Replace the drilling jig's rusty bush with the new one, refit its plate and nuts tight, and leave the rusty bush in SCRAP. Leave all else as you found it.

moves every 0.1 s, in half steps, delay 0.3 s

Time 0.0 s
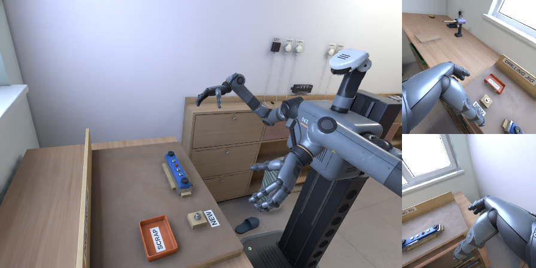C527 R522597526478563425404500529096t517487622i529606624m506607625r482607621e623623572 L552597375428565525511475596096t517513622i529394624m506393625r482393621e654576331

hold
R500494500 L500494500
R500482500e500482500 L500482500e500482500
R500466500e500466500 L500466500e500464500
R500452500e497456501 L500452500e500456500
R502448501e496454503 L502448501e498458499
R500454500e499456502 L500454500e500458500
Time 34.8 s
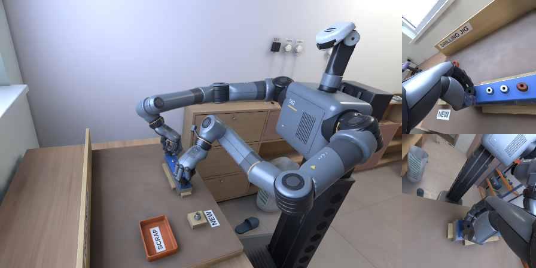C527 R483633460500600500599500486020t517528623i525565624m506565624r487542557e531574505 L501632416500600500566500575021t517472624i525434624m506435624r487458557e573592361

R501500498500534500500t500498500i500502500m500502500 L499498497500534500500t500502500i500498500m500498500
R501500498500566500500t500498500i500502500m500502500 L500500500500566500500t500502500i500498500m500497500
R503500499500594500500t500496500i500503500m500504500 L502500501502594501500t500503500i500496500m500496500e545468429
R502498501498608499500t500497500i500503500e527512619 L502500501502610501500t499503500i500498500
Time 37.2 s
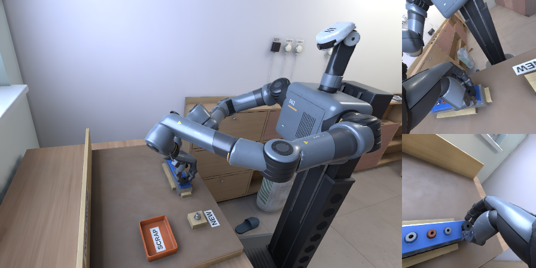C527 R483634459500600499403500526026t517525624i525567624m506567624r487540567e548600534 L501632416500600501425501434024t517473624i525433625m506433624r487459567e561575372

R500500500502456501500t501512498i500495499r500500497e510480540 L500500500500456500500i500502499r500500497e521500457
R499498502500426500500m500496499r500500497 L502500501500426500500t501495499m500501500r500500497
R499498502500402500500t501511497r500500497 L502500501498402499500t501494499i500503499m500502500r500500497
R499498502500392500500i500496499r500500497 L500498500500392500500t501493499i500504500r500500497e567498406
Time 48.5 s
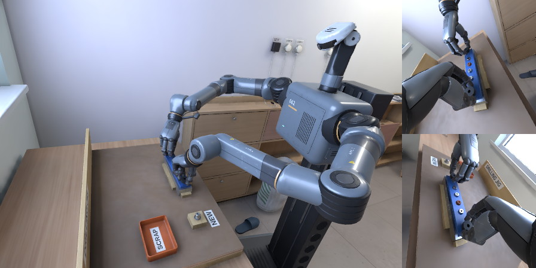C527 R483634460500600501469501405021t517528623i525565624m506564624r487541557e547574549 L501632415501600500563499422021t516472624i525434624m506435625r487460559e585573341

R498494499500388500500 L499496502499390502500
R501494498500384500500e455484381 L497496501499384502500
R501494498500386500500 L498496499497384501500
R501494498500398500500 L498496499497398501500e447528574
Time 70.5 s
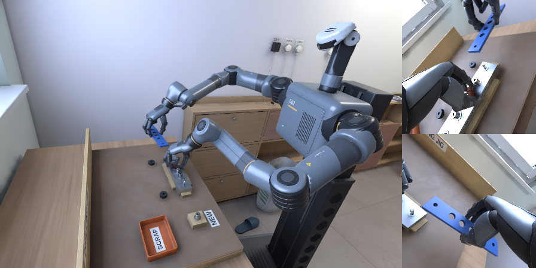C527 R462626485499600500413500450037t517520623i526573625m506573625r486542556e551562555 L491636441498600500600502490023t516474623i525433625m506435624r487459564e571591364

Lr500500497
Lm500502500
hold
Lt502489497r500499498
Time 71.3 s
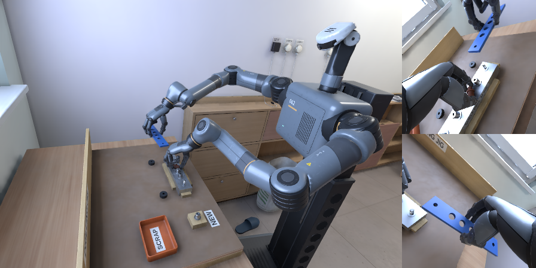C527 R462626485499600500413500450037t517520623i526573625m506573625r486542556e551562555 L491636441498600500600502490022t516473624i525433625m506437624r487459558e571591364

L502484501
L501478498
L499470493500504500500
L499464484500506500500
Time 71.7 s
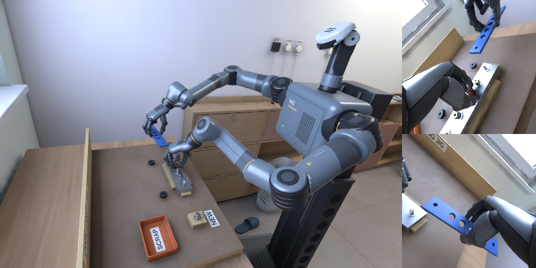C527 R462626485500600500413500450037t517520623i526573625m506573625r486542556e551562555 L491634441498600500600502490021t516473623i525433625m506437624r487458557e570591364

L497474454500508500500
L498488426502512501500
Rt501515497m500492497r500501500 L496496412502512501500r500499500e541484438
L495498409501512503500t502488497i499511497e541480442
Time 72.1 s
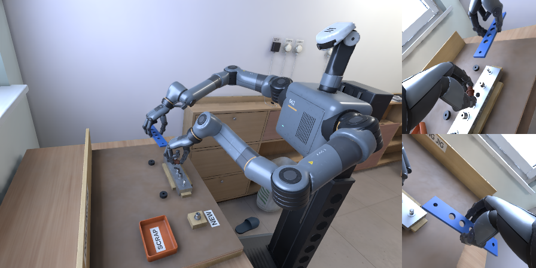C527 R462626485500600500413500450037t517520623i526573625m506573625r486542556e551562555 L491628439498600500599502488021t516473623i525433625m506437624r486458557e570588362

L496500412499512502500t503486496i499512497
L496500412500512500500t503485496m500502499
L495500413502512501500
L496500412501512503500i499513496
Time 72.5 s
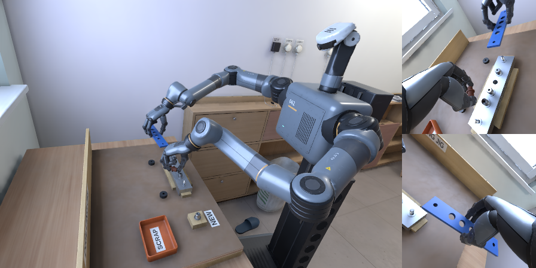C527 R462626485500600500413500450036t517520623i526573625m506573624r486543556e551562555 L490626421497600501598503479021t516473623i525433625m506437624r486457557e578585350

L496500412499512502500
L494500411500514500500
L493502412502514501500
L496506412499512502500e526474479
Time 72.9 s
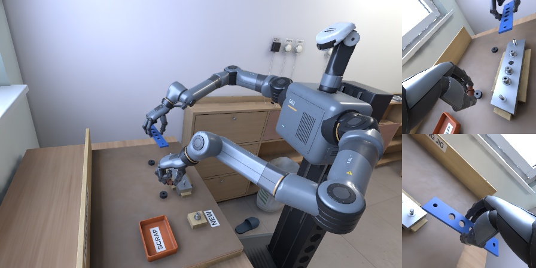C527 R462626485500600500413500450036t517520623i526572625m506573624r486543556e551562555 L488626402496600502595505470021t517472623i525432625m506438623r486457557e588581341

L497518414499512502500
L497528419500512500500
L497532428500512500500
L495528436501510503500
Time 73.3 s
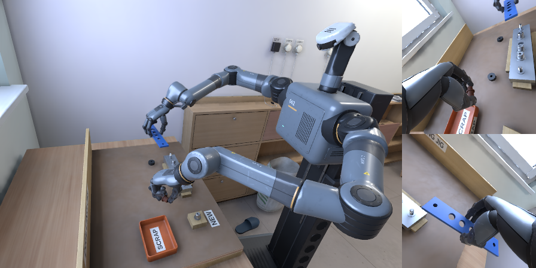C527 R462626485500600500413500450036t517520623i526572625m506573624r486543556e551562555 L487627383495600502592505460021t517472623i525433625m506438623r486457557e594576335

L498520453499506502500
L500512471499504502500
L500506487
hold
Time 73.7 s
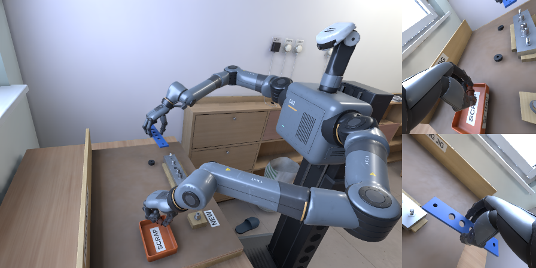C527 R462626485500600500413500450036t517520623i526572625m506573624r486543556e551562555 L486633366494600504588507453021t517472623i525433625m506438623r486457557e596577334

Lt503485496m500501500
hold
L502500501
L504512500
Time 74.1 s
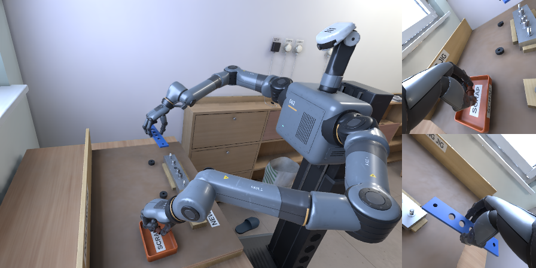C527 R462626485500600500413500450036t517520623i526572625m506573624r486543556e551562555 L486635362493600503587507451021t517472623i525433625m506438623r486457557e597577334

L506522501
L505524503
L504518502
L503514499
L503510499t502489497i499510497m500500501
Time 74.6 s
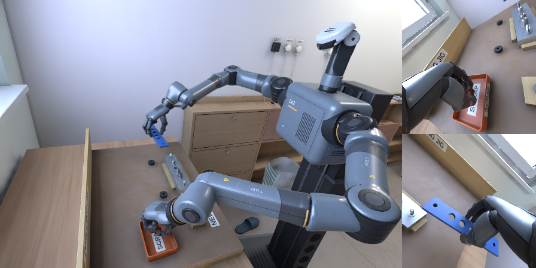C527 R462626485500600500413500450036t517520623i526572625m506573624r486543556e551562555 L486637362494600503587507451021t517472623i525433625m506438623r486457557e597578334

L502506501500502500500t501496499i500503499m500501500
Lt500501500i500499500m500499500
Lt500502500i500499500
Lt500502500i500498500m500497500
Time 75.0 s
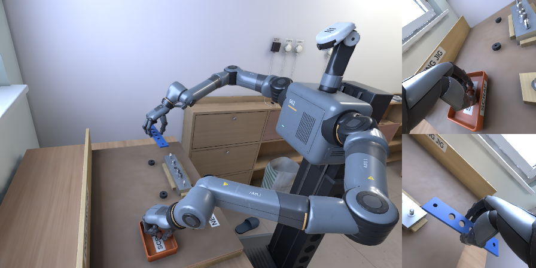C527 R462626485500600500413500450036t517520623i526572625m506573624r486543556e551562555 L487641362493600503587507451021t517472623i525432625m506438624r486457557e597580334

Lt500502500i500498500m500497500
Lt500506500i500495500m500492500r500501501
Lt500508501m500492501r500501505
Lt501508501i500498500
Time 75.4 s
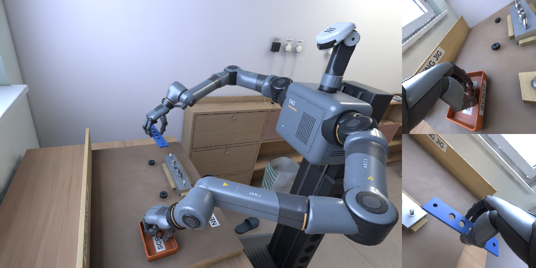C527 R462626485500600500413500450036t517520623i526572625m506573624r486543556e551562555 L487641363494600504586507450024t516474623i526430625m506437624r486457557e597580335

Lt501507501r500501505
L501492498t501506500r500501505
L501474498t500505500m500499500
L500462500500500500500t499500500r500501503
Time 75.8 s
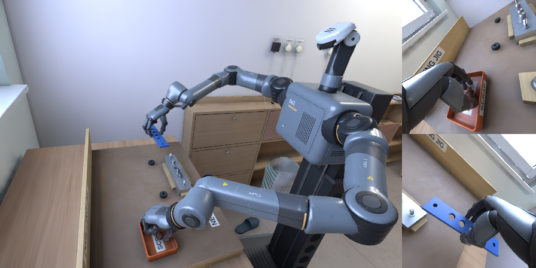C527 R462626485499600500413500450036t517520623i526572625m506573624r486543556e551562555 L487641363494600503586507450035t517478623i526426625m506428624r487458560e597580335

L500466500t499497500r500501502
L500478500t500496500
hold
hold
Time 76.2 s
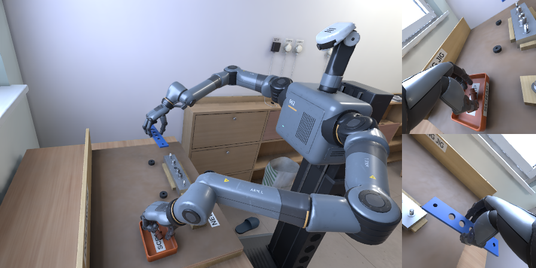C527 R462626485500600500413500450036t517520623i526572625m506573624r486543556e551562555 L487637362494600503586507450041t517484624i526426625m506427625r487459565e597578334

hold
L504486502500492500500t500495500i500505500m500504500
L510476507500484500500
L525478517498476499500t500499500i500502500m500501500
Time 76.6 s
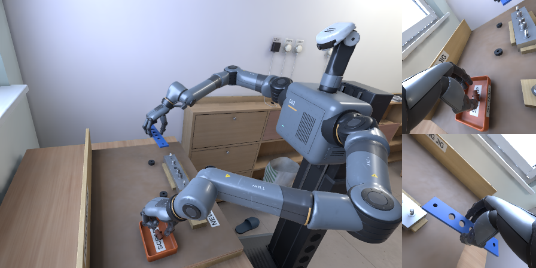C527 R462626485500600500413500450036t517520623i526572625m506573624r486543556e551562555 L487634362494600503586507450037t517480624i526426625m506427625r487460567e597577334

L543486527499468497500t500495499i500504499m500503499r500500499
L551492533501466498500t500499500i500501500m500501500r500500501
L553498532501466498500t500495499i500503499m500503499r500500499
L551500533501466498500t501491498i500505499m500504499r500500498e531498491
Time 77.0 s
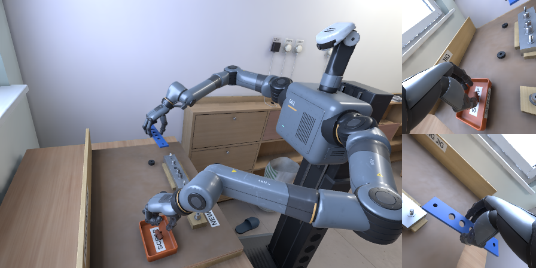C527 R462626485500600500413500450036t517520623i526572625m506573624r486543556e551562555 L489631364494600502592506460030t517476624i526430625m506430625r487460567e601575332

L551498533500464500500t500501500i500499500m500500501r500499500
L551498533500464500500m500499501r500500501
L549500532501466498500
L545500531501468498500m500499500
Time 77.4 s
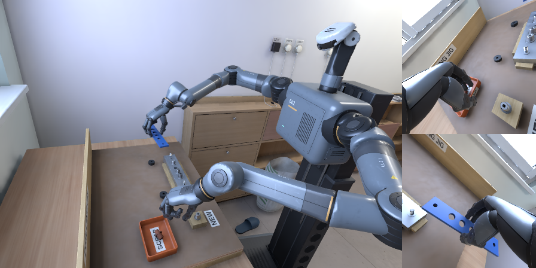C527 R462625485500600500413500450036t517520623i526572625m506573624r486543556e551562555 L501630371495600501599505485022t517472623i525434624m506433624r487460566e609574329

L541502526501472498500
L527506517501480498500
L515508510500488500500
L507506503498494499500
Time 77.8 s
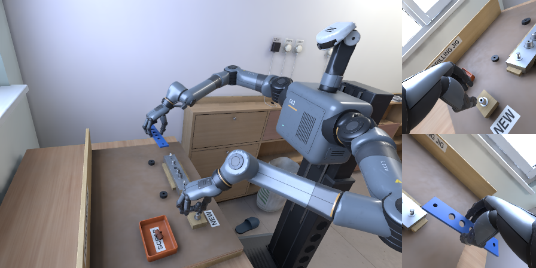C527 R462626485500600500413500450036t517520623i526572625m506573624r486543556e551562555 L511630378495600500599505512027t517475623i525431625m506432625r487460567e613577328

L502502501
hold
hold
L501508498t500497500i500501500m500502500
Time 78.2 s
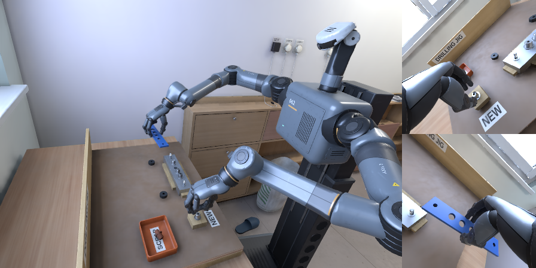C527 R462626485500600500413500450036t517520623i526572625m506573624r486543556e551562555 L516631380495600499597505522027t517475623i526431625m506432625r487460567e613579329

L503516499t501488498i500506499m500506498r500500498
L503522499t500496499i500502499m500502499r500500499
L501522498t501489497i499506498m500506498r500500498
L500518500t499501501i500502500m500502501r500500501
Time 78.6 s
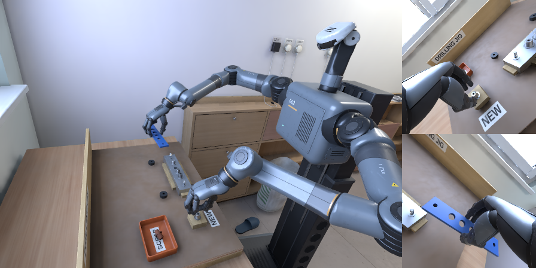C527 R462626485500600500413500450036t517520623i526572625m506573624r486543556e551562555 L515632380496600499597504522025t517474623i525432625m506432625r487460567e613580329

L502512501t500496500i500502500m500502500r500500501
Lt501487496i499507499m500506498r500499498
Lt500502501i500501501m500500501r500500501
L500500500t500497499i500501500m500503499r500500499
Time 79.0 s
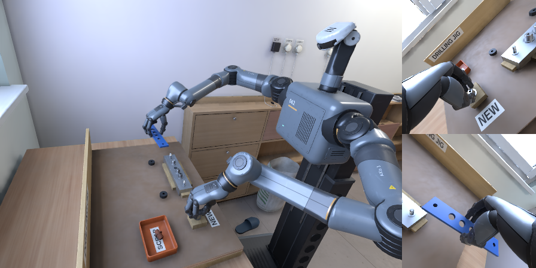C527 R462626485500600500413500450036t517520623i526572625m506573624r486543556e551562555 L516637380496600499597504522012t517466622i525437623m506438624r487460566e613582329

Lt502486495i499507497m500508497r500500499
Rm500494498 Lt503474488i499512495m500513494r500500497
Lt502482493i499508497m500508496r500500497
Lt502485495m500508497r500500497
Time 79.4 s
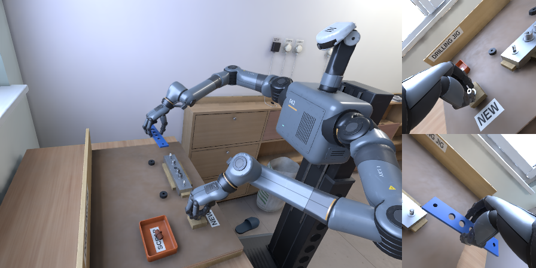C527 R462626485499600500413500450036t517520623i526572625m506573624r486543556e551562555 L516637380496600499597504522009t517464622i525438624m506439624r487460565e613582329

Lr500500497
Lr500500497
hold
L500496500t501486495m500507497r500499497
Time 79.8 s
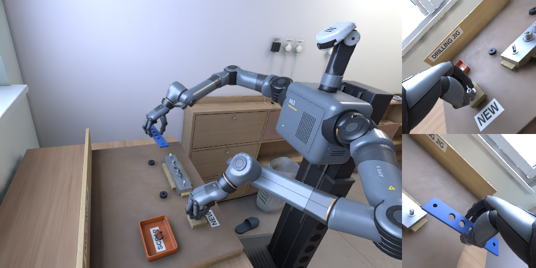C527 R462626485500600500413500450036t516520623i526573625m506573624r486543556e551562555 L516637380496600499597504522006t517462622i525439623m506440623r487459562e613582329

L501490498
L501484498t501487495i499507498
L502480501r500499499
L502468501500498500500t501488495e495478496
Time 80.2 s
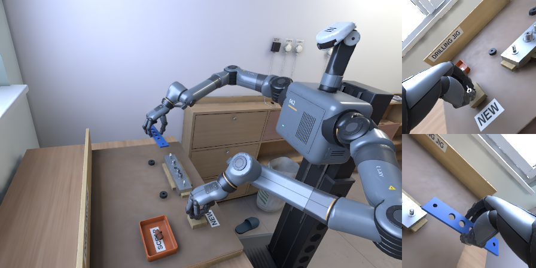C527 R462626485500600500413500450036t516520623i526573625m506573624r486543556e551562555 L516637380496600499597504522006t517462622i525439623m506440623r487459558e613582329

L498456504r500499499
L489450523500496500500
L481454549500494500500
L472472568499494502500
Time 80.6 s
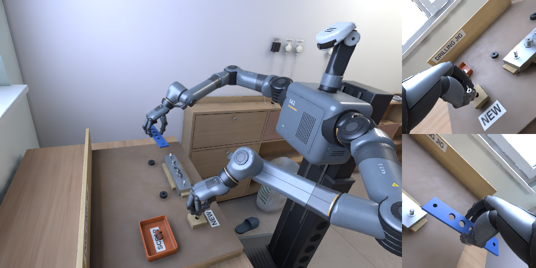C527 R462626485500600500413500450036t516520623i526573625m506573624r486543556e551562555 L516631380496600499597505523006t517462622i525439624m506440623r487458557e613579329

L466490581499494502500
L465498587499494502500
L464500589499494502500t501486495i499508498e418524556
L467500588500494500500t502483493i499509497m500509496e422516560
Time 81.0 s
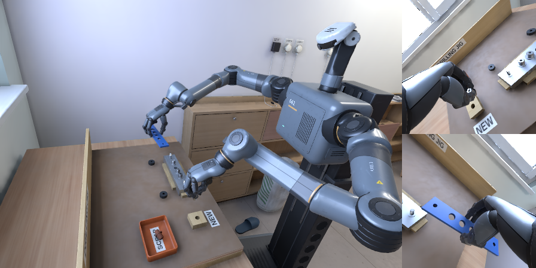C527 R462625485499600500413500450036t516520623i526573625m506573624r486543556e551562555 L512623390495600499596505527006t517462622i525439624m506440623r486457556e603581332

L467498588499494502500t501486495i499508498m500508497e429516566
L466498586499494502500t502483493i499509497m500509496e433512570
L468500586501494503500t502481492i499510496m500510495e439508573
L466500586501494503500e443502577
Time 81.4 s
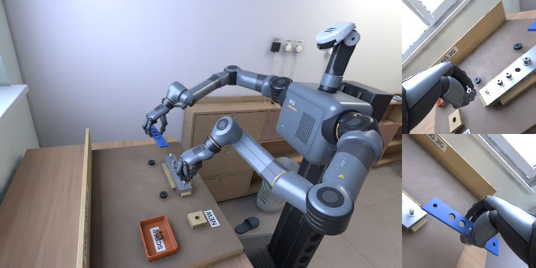C527 R462625485499600500413500450036t516520623i526573625m506573624r486543556e551562555 L503623411495600498595505532006t517462622i525439624m506440623r486457556e585587345

L467502584499496502500t502482493i499510497m500510496
L471510575500496500500t502481493i499511497m500511496
L478520560502496501500t502479491i499511496m500511495
L488524534501496503500i499512496
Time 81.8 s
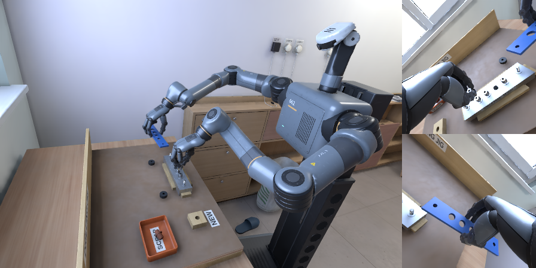C527 R462625485499600500413500450036t516520623i526573625m506573624r486543556e551562555 L495623430494600497593507536006t517462622i525439624m506441623r486457556e571589361

L497526510
L503522499t502482493i499510497m500510496
L501516498t502487496i499507498m500508497
L500510500i499508497
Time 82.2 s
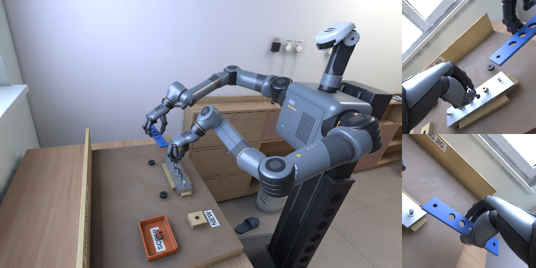C527 R462626485500600500413500450036t516520623i526573625m506573624r486543556e551562555 L491628442494600497592507539006t517462622i525440624m506441624r486457556e565590374

hold
hold
hold
hold
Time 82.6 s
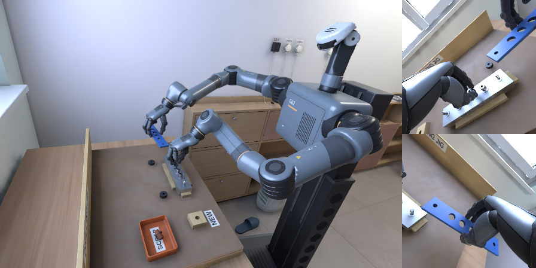C527 R462626485500600500413500450036t516520623i526573625m506573624r486543556e551562555 L491631441493600497592507539006t517463623i525440624m506441624r486457556e566592375

hold
L501500498
L503504499
L504508497
L502508496
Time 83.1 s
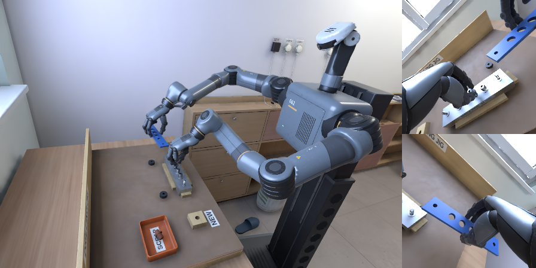C527 R462626485500600500413500450036t516520623i526573625m506573624r486543556e551562555 L491631441493600497592507539006t517463623i525440624m506441624r486457556e566592375

L501506498
L501508498
Rt503515497 L501508498
L501508498t502483493m500508496
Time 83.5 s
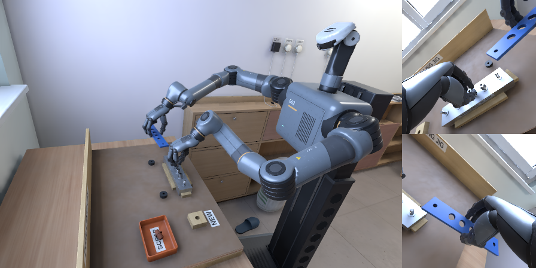C527 R462626485500600500413500450036t516520623i526573625m506573624r486543556e551562555 L491632441493600497592507539006t517463623i525440624m506441624r486457556e566592374

L501506498t502480492i499509497m500509496
L501506498t502478490i499511496m500511495
L501508498
L501508498t502479491
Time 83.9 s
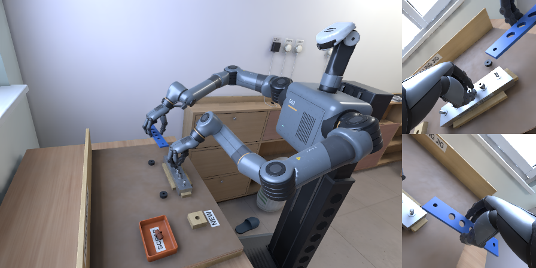C527 R462626485500600500413500450037t517520623i526573625m506573624r486543556e551562555 L491634441493600497592507539006t517463623i525440624m506441624r486457556e567593374

L501508498
L501510498
Rt500515497 L501512498
hold
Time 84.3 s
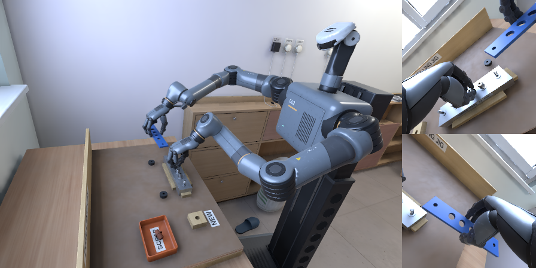C527 R462625485499600500413500450036t518520623i526573625m506573624r486543556e551562555 L491634441493600497592508539005t517462622i525439624m506441624r486457556e567593374

hold
L501514498
hold
hold
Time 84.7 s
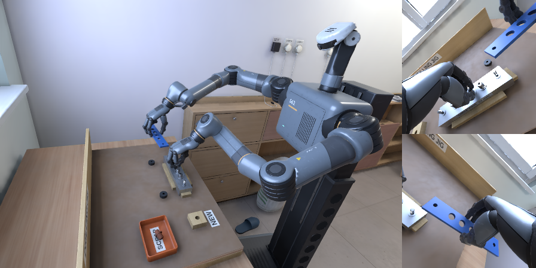C527 R462625485499600500413499450036t517520623i526573625m506573624r486543556e551562555 L491635441493600497592508539005t517462622i525439624m506441624r486457556e567593375

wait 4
L501510498
L500508500t501485494i499509497m500508496
L500506500t500495498i500503499m500503499
L500504500t500501500i500499500m500499500
L500500500t500501500i500499500m500499500
R502500496 L500494500t500501500i500498500m500498500
R510498483 L502474501499502502500t500502500i500498500m500498500
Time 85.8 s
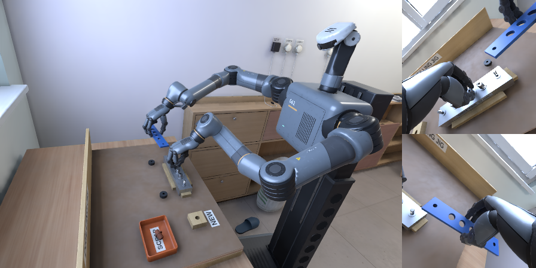C527 R462625485499600500413500450036t516520623i526573625m506573624r486543556e551562555 L491635441493600497592508539006t517462622i525439624m506441624r486457556e567594375

R524498465500502500500 L503456495499504506500i500498500m500497500
R538498443500504500500 L507456466497508510500t500510500i501492500m500491500r500501504
R551500427500506500500 L512464433497512512500t500516501i501486500m500486500r500501505e529486425
R554500419500506500500 L515482409498512513500t500515501i501488500r500500506e545488411
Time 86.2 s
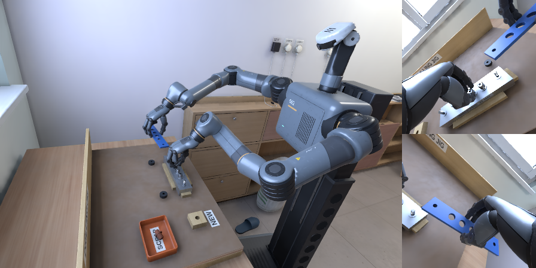C527 R462626483500600500413500450036t516520623i526573625m506573624r486543556e551563555 L491632441493600497592508538011t517465622i525437624m506439624r486457556e566593375

R555500418500506500500 L516496401497512512500i501494500r500501506e559492409
R551500420500506500500 L517502404497512512500t500505500r500501505e567492415
R552500423500504500500 L516504406497512512500m500499500e572486419
R553500421500504500500 L517504404497512512500r500501502e578482424
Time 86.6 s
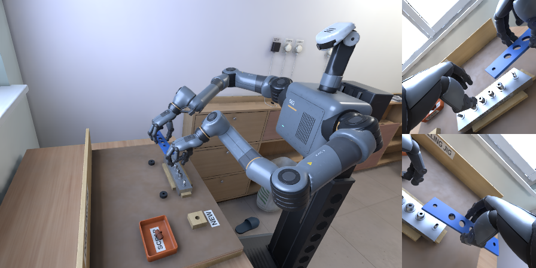C527 R472626469499600500411499454036t516520623i526573625m506573624r486543556e548565553 L493625429484599496594516531036t517478623i526425624m506426624r487458561e572590360

R551500422500506500500t503515497 L517504404497512512500e580478434
R548506428500506500500 L515504409497510512500e578476444
R540514439501504498500 L513502422497510510500e567476457
R524520465 L508502446499508506500e550480471
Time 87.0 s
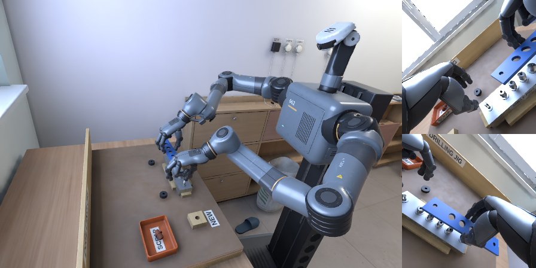C527 R484626451499600500410499457036t516520623i526573625m506573624r486543556e543570545 L496626407475597495594526522043t517483623i526423624m506424624r487459566e588587342

R511522487500502500500 L505502467498504504500
R503518499 L502500486
R499512502
hold
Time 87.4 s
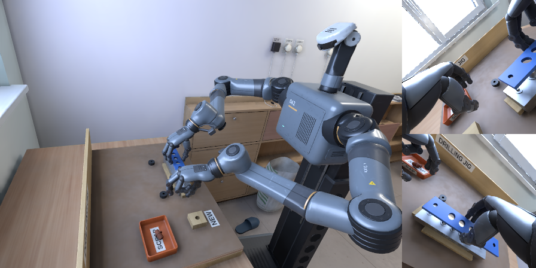C527 R492629438500600500408500460037t517520623i526573625m506573624r486543556e539574536 L498626390467594495593533514043t517483623i526423624m506424624r487460567e603582333

R500500500t500515497i500491498m500494499
hold
L500500500
hold
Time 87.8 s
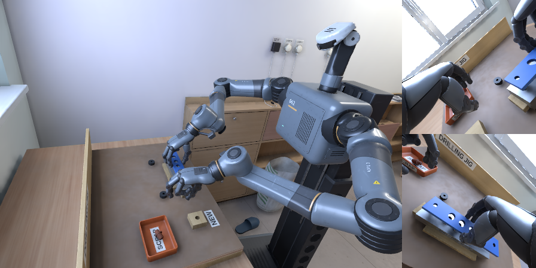C527 R492632438500600500408500461037t517520623i526573625m506573624r486543556e539576536 L499626388467594495593534513043t517483623i526423624m506424624r487460567e604581332

R502498501496498498500
R502498501496496498500
R502502501
R500504500498498499500
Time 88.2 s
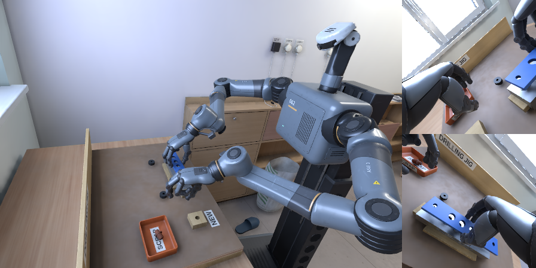C527 R492632438500600500408500461036t516520623i526572625m506573625r486543556e539576536 L499626388467594495593534513043t517483623i526423624m506424624r487460567e604582332

R500506500
R500506500
R500506500
R502498501
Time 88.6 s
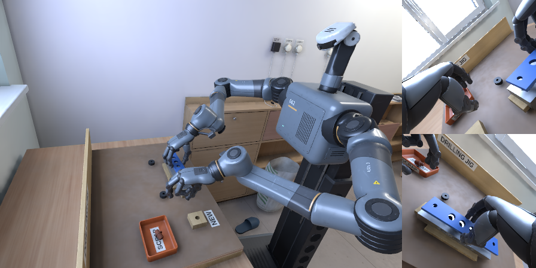C527 R492632438501600498409500459036t516520623i526572625m506573625r486543556e539576537 L499626388467594495593534513043t517483623i526423624m506424624r487460567e604582332

Rt503515497i500492498
hold
hold
R502500501
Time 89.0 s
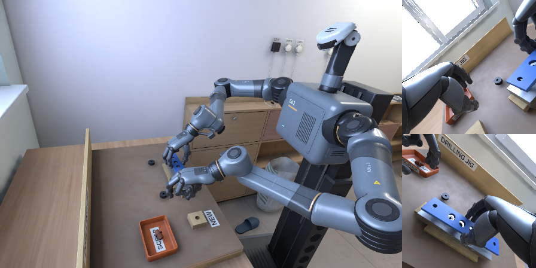C527 R492632438501600498409500459036t516520623i526572625m506573625r486543556e539576537 L499626388467594495593534513043t517483623i526423624m506424624r487460567e604582332

hold
hold
R500496500500502500500
R500494500500504500500
